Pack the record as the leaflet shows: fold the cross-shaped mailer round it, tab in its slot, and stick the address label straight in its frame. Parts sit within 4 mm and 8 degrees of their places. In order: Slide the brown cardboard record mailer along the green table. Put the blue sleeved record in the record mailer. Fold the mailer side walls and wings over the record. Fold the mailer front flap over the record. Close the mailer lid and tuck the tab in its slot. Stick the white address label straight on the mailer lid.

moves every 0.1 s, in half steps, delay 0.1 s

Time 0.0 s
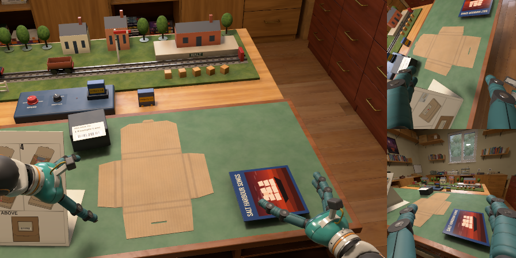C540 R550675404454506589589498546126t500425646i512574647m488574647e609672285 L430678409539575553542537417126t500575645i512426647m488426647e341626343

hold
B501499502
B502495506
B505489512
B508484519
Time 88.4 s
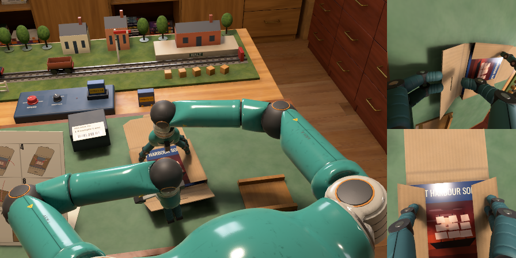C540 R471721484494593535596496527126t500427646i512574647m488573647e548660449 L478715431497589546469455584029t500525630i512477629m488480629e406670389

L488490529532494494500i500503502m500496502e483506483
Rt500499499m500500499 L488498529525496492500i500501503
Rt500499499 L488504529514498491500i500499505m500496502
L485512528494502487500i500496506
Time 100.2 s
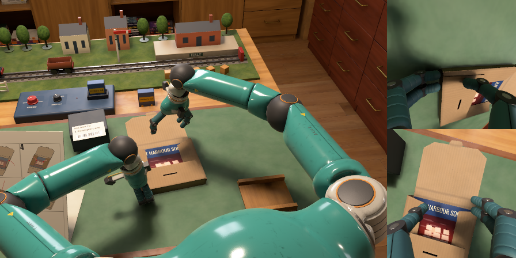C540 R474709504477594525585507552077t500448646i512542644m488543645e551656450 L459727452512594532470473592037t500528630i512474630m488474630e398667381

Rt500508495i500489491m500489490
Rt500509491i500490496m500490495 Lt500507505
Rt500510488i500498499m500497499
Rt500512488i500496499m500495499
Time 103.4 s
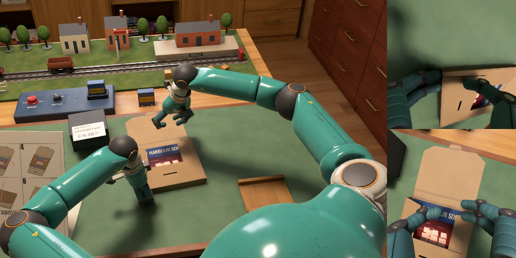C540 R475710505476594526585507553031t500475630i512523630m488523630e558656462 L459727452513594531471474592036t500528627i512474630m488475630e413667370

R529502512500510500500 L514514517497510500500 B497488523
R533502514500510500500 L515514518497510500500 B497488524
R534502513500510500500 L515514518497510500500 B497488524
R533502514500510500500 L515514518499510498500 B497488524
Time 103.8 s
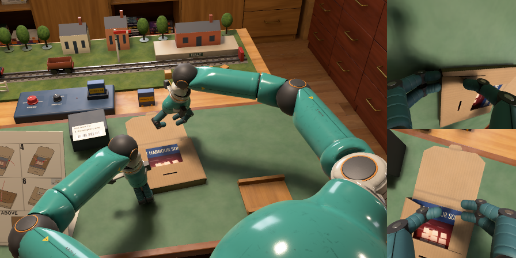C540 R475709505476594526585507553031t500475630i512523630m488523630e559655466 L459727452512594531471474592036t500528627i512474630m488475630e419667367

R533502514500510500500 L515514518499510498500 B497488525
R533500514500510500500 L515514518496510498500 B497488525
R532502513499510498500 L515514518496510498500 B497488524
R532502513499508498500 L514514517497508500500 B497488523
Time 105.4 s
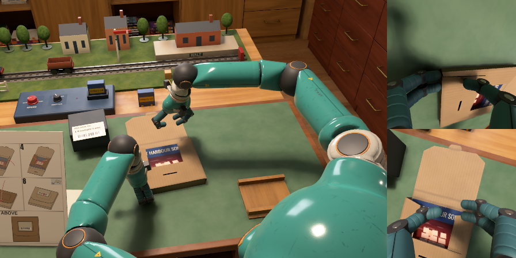C540 R475710505477594526585507553031t500475630i512523630m488523630e563653484 L459727452512594531471473592036t500528627i512474630m488475630e443667360

R518500509500506500500 L508514509497506500500 B498493514
R516502507499504498500 L508514509497506500500i500501500 B498494513
R515502506499504498500 L508514506 B499494512
R512502505500504500500 L508514506497504497500 B499494511
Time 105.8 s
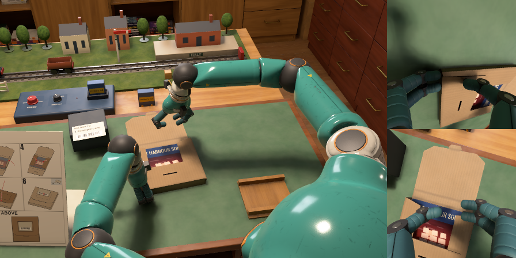C540 R475709505477594526584507553031t500475630i512523630m488523630e563653487 L459727452512594531471473592036t500528627i512474630m488475631e447667359

R512502508500504500500 L505514506497504500500 B499495509
R511502507500504500500 L504514505497502500500 B499496507
R507500502 L504514505499502498500 B499497506
R504502502 L503514503497502497500 B499498505
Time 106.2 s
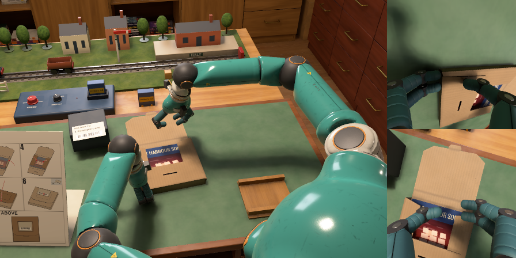C540 R475710506477594526585507553031t500475630i512523630m488523630e564652490 L459727452512594531471474592036t500528627i512474630m488475631e450667360

R503502503500502500500 L501514502496502498500 B500499504
R503500503 B500499502
L499514498
hold
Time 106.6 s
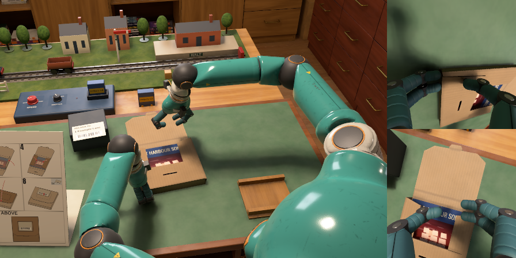C540 R475709505476594526585507553031t500475630i512523630m488523630e563652490 L459727452513594531471474592036t500528627i512474631m488475631e451667360

R498502501
hold
hold
R498502507 L498502501500500500500
R495504541503494503500 L498504501
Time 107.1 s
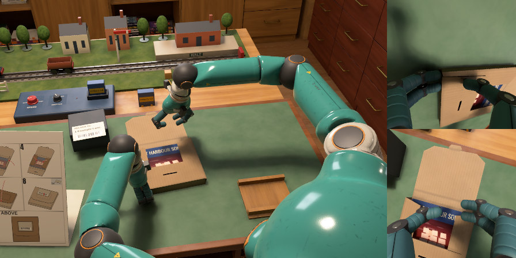C540 R475709506476594526585507553031t500475630i512523630m488523630e563652490 L459727452512594531471474592036t500528627i512474631m488475631e451667360

R493504576506490508500 L498510501
R495508590508488509500 L500514500
R495516593509488508500 L500516500
R492522593509488508500 Lt500500502m500501500
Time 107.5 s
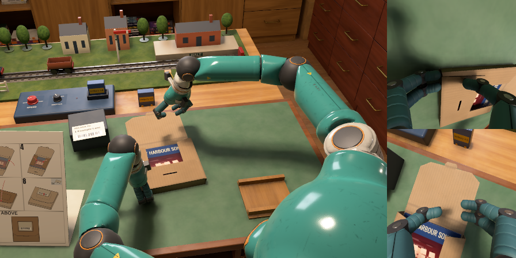C540 R473711521470591528580508559031t500475630i512523630m488523630e564653490 L459727452512594532471473592036t500527628i512474631m488475631e451667359

R491526591511488509500
R491530589509488511500 Lt500500502
R493530582508490509500
R497522549
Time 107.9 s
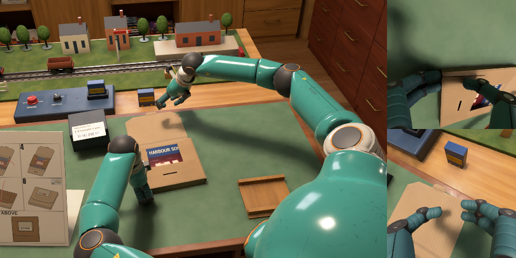C540 R472716541461587530574510567031t500475630i512523630m488523630e561658489 L459727452512594532471473592036t500527627i512474631m488475631e451667359

R497508515
R497502503503500500500 Lt500499502
hold
hold
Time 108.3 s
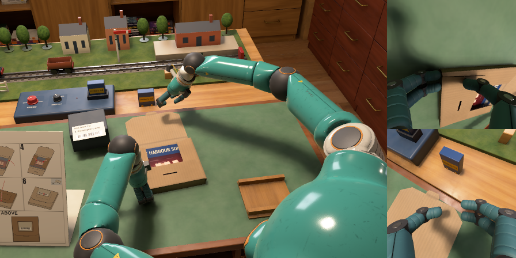C540 R471718545460586531573509568031t500475630i512523630m488523630e558660489 L459727452512594532471473592036t500527627i512474630m488475631e451667359

R498524501
R497546503500498500500
R497548503
R497536503
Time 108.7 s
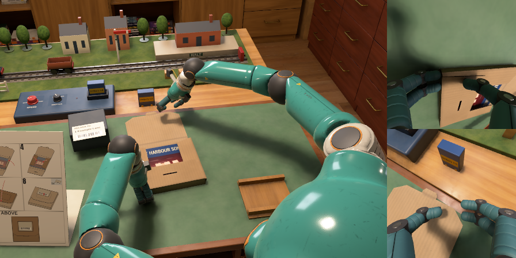C540 R471724546460586531572509569031t500475630i512523630m488523630e558663488 L459727452512594532471473592036t500527627i512474630m488475631e451667359

R498526501
R498518501
R500514500
R500514500
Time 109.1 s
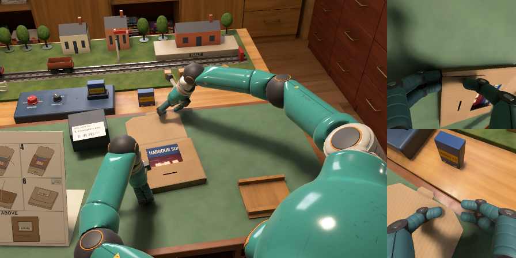C540 R471728546460586532572509569030t500475630i512523630m488522629e556665487 L459727452512594532471473592036t500527627i512474631m488475631e451667359

Rm500502502
Rm500502503
R499512498m500503504
R499508493
R498506486
R500508484m500503503
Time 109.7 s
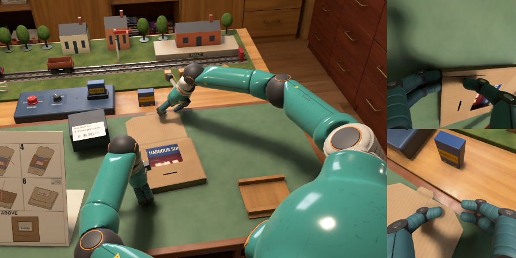C540 R471728546460586532572508569030t500475630i512523630m488523630e556665487 L459727452512594532471473592036t500527627i512474630m488475631e451667359

R498508486
R498508488
R498508488m500501502
R499502490497500503500
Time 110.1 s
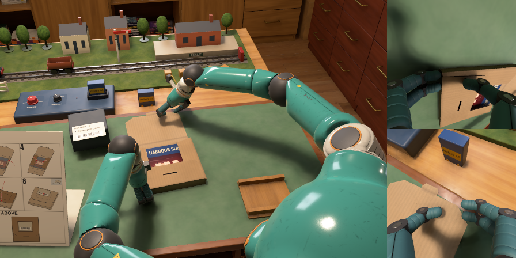C540 R471727543460586532572508569031t500475629i512523630m488525631e558665488 L459727452512594532471473592036t500527627i512474630m488475631e451667359

R501496492495498507500m500499501
R502486493492494512500m500497499
R503474495488488520500m500495498
R505464493483484527500m500494497
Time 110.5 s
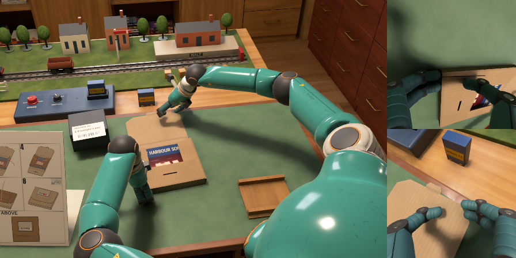C540 R471725542455585528570514570033t500476629i512523630m488529634e562664489 L459727452512594532471473592036t500527627i512474630m488474631e451667359

R505458488482480531500m500493496 Li500502500
R504452483483484527500m500491496
R503450479486488517500m500490495
R503448469488482505500m500489495 Lm500502499
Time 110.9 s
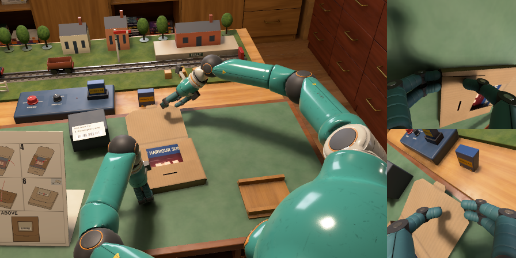C540 R472716540436576513556534575033t500476629i512523630m488529633e571664491 L459727452512594531471473592036t500527627i512474631m488474631e451667359

R504448458490472498500m500489495
R506450448492468494500m500488495
R507454440494466492500
R509462433499460490500m500490498 Li500503499
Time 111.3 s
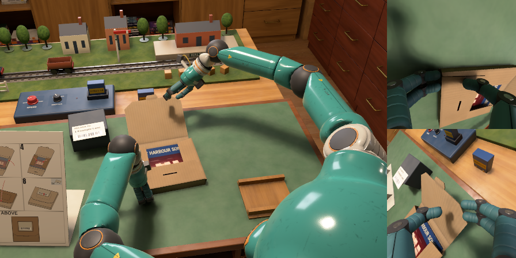C540 R475703533435576497542539582031t500476629i512523630m488525629e574660491 L459727452512594531471473592036t500527627i512474631m488474631e451667359

R509470427504454486500 Lt500499501
R512478424508448485500m500496502
R518480428511446488500m500499502
R522488430511448491500m500501502 Lt500498502
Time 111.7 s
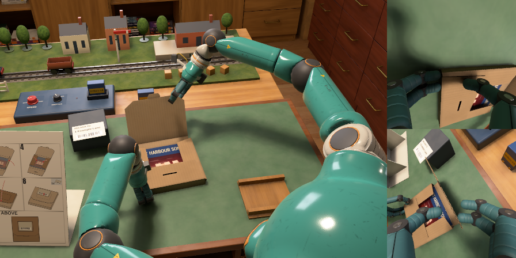C540 R478696517447582480516533593027t500476630i512523630m488517628e573655492 L459727452512594532471473592036t500527627i512474630m488474630e451667359

R520496431510454494500m500502502
R515504446508464494500m500503501
R508508462505472496500m500503501
R502512477502484499500m500503500
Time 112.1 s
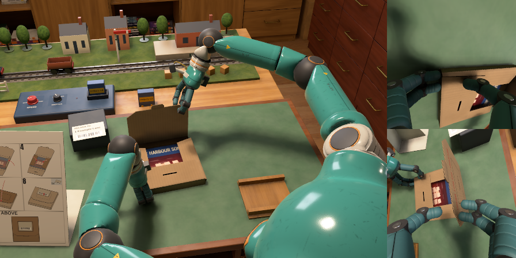C540 R483695503460587471484524596029t500476630i512523630m488520630e575654492 L459727452512594532471473592036t500527627i512474630m488474630e451667359

R498518488
R493524498m500502500 Lm500503499
R490524506
R491516508
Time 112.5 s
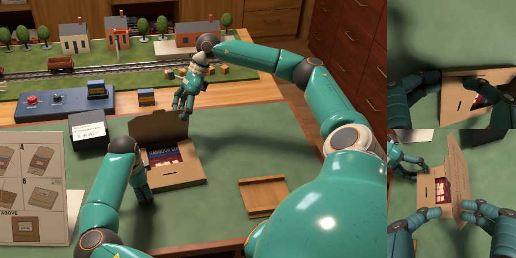C540 R482698499462587469478523595030t500476629i512523630m488523631e574655492 L459727452512594532471473592036t500527627i512474630m488474630e451667359

hold
R498502501
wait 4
R501502502
Rm500499500
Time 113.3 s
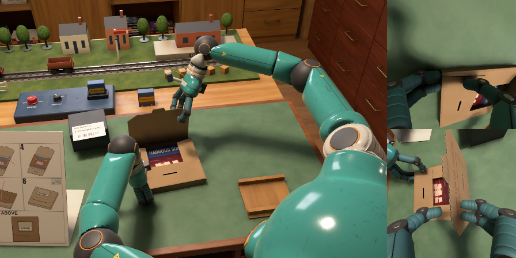C540 R481700500462587469478524595031t500476629i512523630m488524631e573656492 L459727452512594532471473592036t500527627i512474630m488474630e451667359

hold
hold
Rt500498502i500502502m500501502
Rt500488511i500513511m500512510
Rt500472517i500531517m500530517
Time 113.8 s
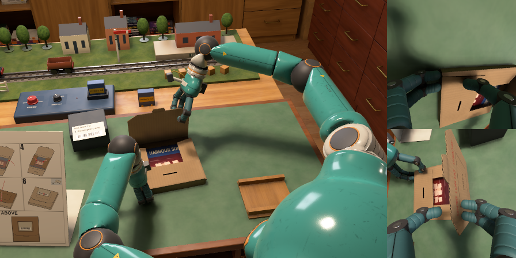C540 R482700500462587469478524595033t500474631i512524632m488525632e573656492 L459727452512594532471473592036t500527627i512474630m488474630e451667359

Rt500457514i500539514m500538514
Rt500462505i500533506m500533506
Rt500476499
Rt500490498i500512499m500512499
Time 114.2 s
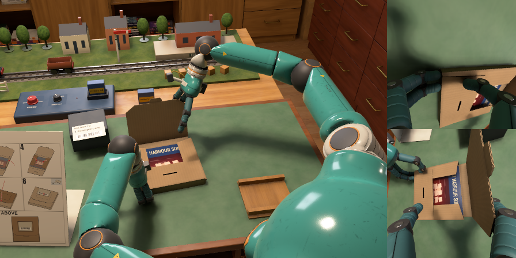C540 R482700500462587469478524595117t500431647i512566648m488566648e573656492 L459727452512594532471473592036t500527627i512474630m488474630e451667359

Ri500508498m500507499
Ri500507499 L500514500
R491494508505498496500t500503500i500500499m500497500
R477484516509496492500i500497500m500497500
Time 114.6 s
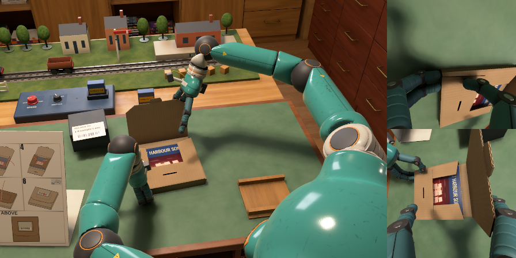C540 R482700500463588470478523595126t500425645i512577646m488574647e573656492 L459727452512594532471473592036t500527627i512474630m488474630e451667359

R470478520514494491500t500505500i500498501m500495500
R470480520517492489500t500503501i500497501m500498501
R471482519515492487500t500513504i500489504m500490503
R472484513515492487500t500526505i500477505m500481505
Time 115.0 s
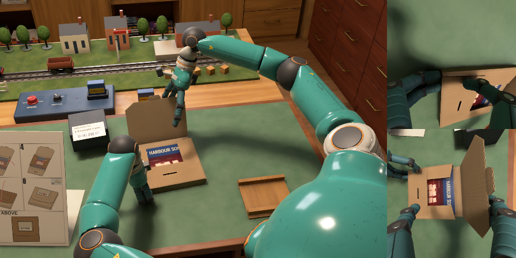C540 R476695504471593477474515595124t500430646i512573647m488570647e563653490 L459727452512594532471473592036t500527627i512474630m488474630e451667359

R474488509512496490500t500526504i500479504m500480504
R472490508509498492500t500529500i500476502m500477502
R472494508508500494500t500512500i500490501m500490501
R471494506505502493500t500512499i500489501m500490501
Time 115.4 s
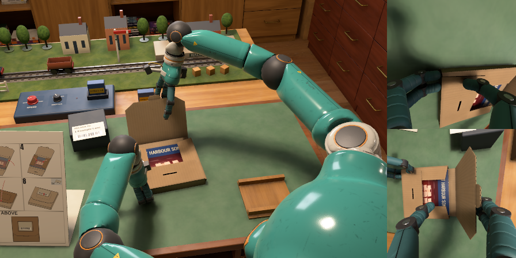C540 R470692507478596484472509596068t500462650i512547652m488546652e552650487 L459727452512594532471473592036t500527627i512474630m488474630e451667359

R475494505505502493500t500498500i500500501m500501500
R480496504505500493500t500514494i500486496m500486496
R487496503505500496500t500482496i500500494m500501494
R493498501504500499500t500480496i500510495m500511495
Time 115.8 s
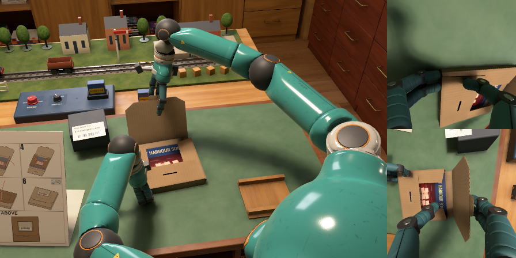C540 R466691507483598488474508596050t500470648i512538651m488537650e542647483 L459727452512594532471473592036t500527627i512474630m488474630e451667359

R497498500506500500500t500481498i500512497m500513497
R500498497506502500500t500491498i500510499m500511499
R500498497504502502500t500500499i500502499m500502499
R500498494504500502500
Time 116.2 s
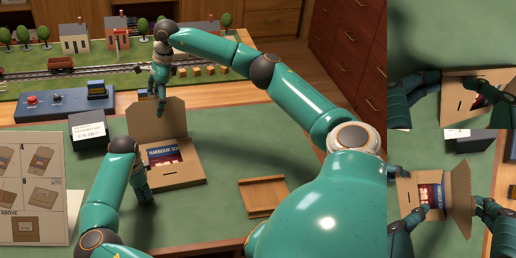C540 R465690507483598492474504597083t500449645i512550647m488550646e543647483 L459727453512594532471473592036t500527627i512474630m488474630e451667359

R500500494504500502500t500504500i500499500m500498500
R500500494504502502500t500511500i500494500m500493500
R502500493503502500500t500519499i500487500m500487500
R501500492503500500500t500529496i500478499m500478499
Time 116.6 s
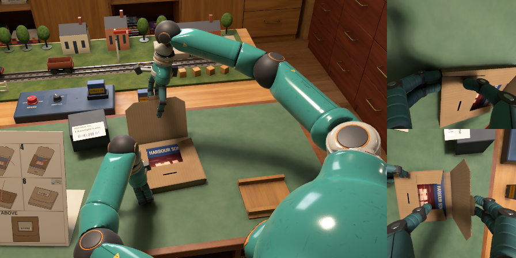C540 R466690505481598495475500597074t500456645i512547647m488546646e546647484 L459727453512594532471473592036t500527627i512474630m488474630e451667359

R501500492503500500500
R502500493504500502500t500491501i500502500m500502500
R502502493506502500500t500484503i500506501m500507501
R501502492506502500500m500509501
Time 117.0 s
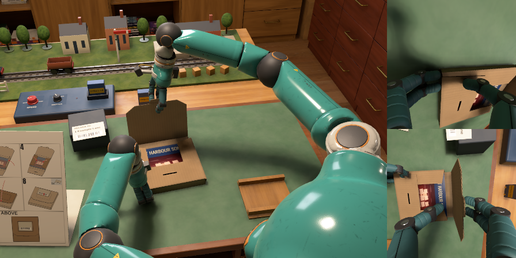C540 R466689504480598498475497597045t500471644i512534646m488533646e548647485 L459727453512594532471473592036t500527627i512474630m488474630e451667359

R501502492504500502500t500497500i500499500m500500501
R502502493504500502500t500501500m500497500
R501502492506502500500t500505500i500499500m500495500
R501502492506502500500t500503500i500498500m500498500
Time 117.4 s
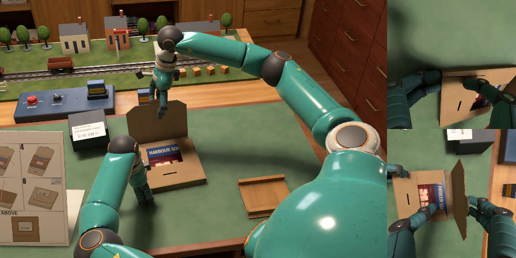C540 R467689502479598503476492597056t500463645i512537647m488536647e551647486 L459727453512594532471473592036t500527627i512474630m488474630e451667359

R501502492506500500500t500511498i500492499m500492499
R501502492504500502500t500521494i500482496m500484496
R501502492504502502500t500521494i500483496m500483496
R502502493506502500500t500522491i500481494m500481494
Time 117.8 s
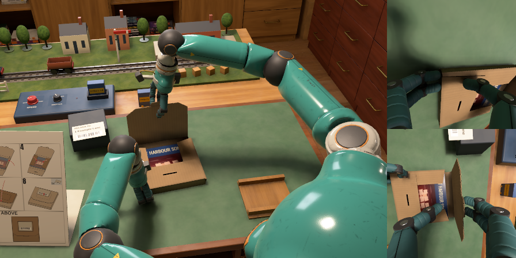C540 R467690500478597507477488597030t500479642i512526645m488526645e552647487 L459727453512594532471473592036t500527627i512474630m488474630e451667359

R502502493506500500500t500507497i500493498m500492498
R501500492506500500500t500507500i500490499m500490499e507492502
R500500494504502502500t500500503i500496501m500496501e507492502
R500500494t500501502i500496501m500495500
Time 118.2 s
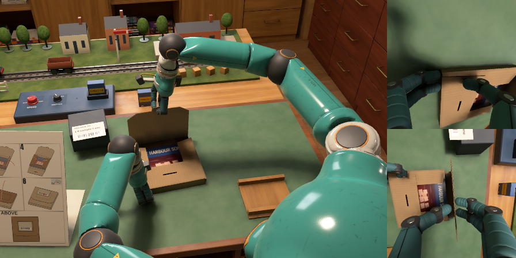C540 R467689498478597512478484596004t500492638i512513642m488514642e554646488 L459727453512594532471473592036t500527627i512474630m488474630e451667359

R502502496500500500500t500502501i500497500m500496500
R500502497t500489506i500507504m500506504
R500502497i500507504m500509505
Rm500509504
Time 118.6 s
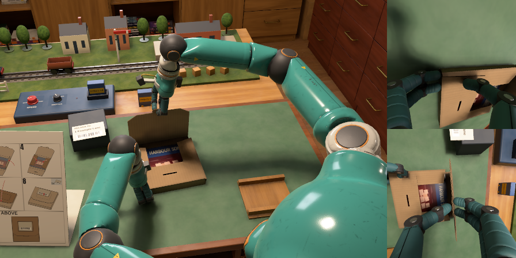C540 R468689497477597512479483596008t500488643i512514645m488514645e555646488 L459727453512594532471473592036t500527627i512474630m488474630e451667359

Rm500506502
Rt500500501m500499500
Rt500505499i500496499m500494498
Rt500510496i500492497m500489496
Rt500514494i500488496m500487495
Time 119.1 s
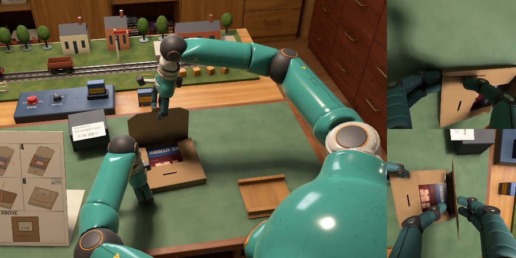C540 R468689497477597512479483596018t500483646i512518647m488519647e555646488 L459727453512594532471473592036t500527627i512474630m488475630e451667359

R498500504t500512494i500490496m500488496
Rt500516491i500487494m500485493
R497500505t500519488i500484492m500482491
R498500507
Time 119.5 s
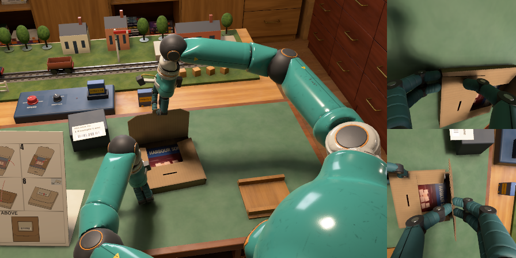C540 R468690497478597512479483596000t500494641i512509643m488509644e555646488 L459727453512594532471473592036t500527627i512474630m488474630e451667359

R498498507t500520488i500482492m500482491
R498498507t500519489
hold
Rt500519488m500481491
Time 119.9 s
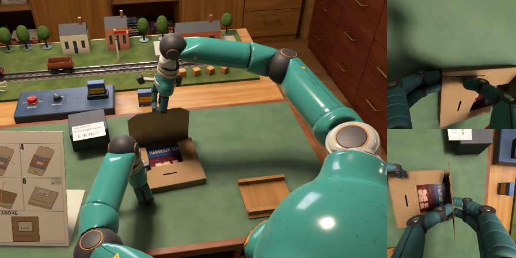C540 R468689499477597512479483596000t500495640i512508644m488508644e554646488 L459727453512594532471473592036t500527627i512474630m488474630e451667359

R498500501
hold
Rt500520488i500481490m500481490
Rt500515491i500485493m500485493
Rt500505497i500495498m500495498
Rt500499500i500501500m500501500
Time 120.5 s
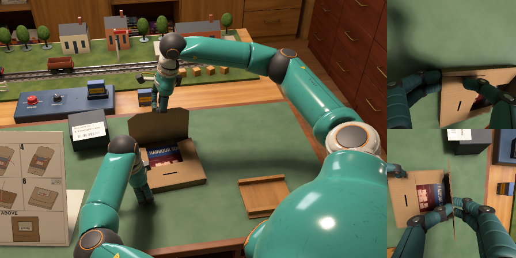C540 R468689499477597512479483596000t500495641i512508644m488508644e554646488 L459727453512594532471473592036t500527627i512474630m488474630e451667359

Rt500498500i500502500m500502500
Rt500498500i500503500m500502500
hold
Ri500501500
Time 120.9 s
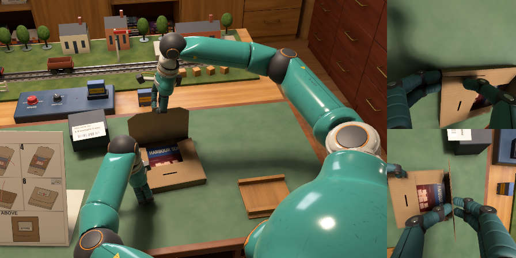C540 R468689499477597512479483596001t500493641i512510644m488511645e554646488 L459727453512594532471473592036t500527627i512474630m488475630e451667359

hold
Rm500500499
R498508501
R498512501t500495504i500501502m500504501
Rt500496504i500500502m500505502
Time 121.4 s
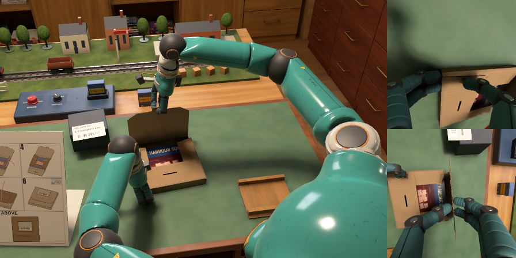C540 R467690499477597512479483596002t500492641i512511644m488512644e554646488 L459727453512594532471473592036t500527627i512474630m488475630e451667359

Ri500499502
Rt500502502i500502501
Rt500503501i500502500
Rt500504501
